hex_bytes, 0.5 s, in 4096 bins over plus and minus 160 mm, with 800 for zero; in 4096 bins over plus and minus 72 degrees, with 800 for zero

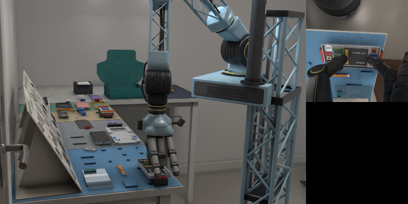R 22 483 1284, 0 100 -1, 30 -1 -95, 50, tips 0 -38 176, 30 123 158, 0 36 178, -30 121 160. Base. Camera 1336, 1 21 98, 100 -3 0

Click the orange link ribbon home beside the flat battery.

8027FB6F7800800800A538008008008008008008008008008008027FE800800800
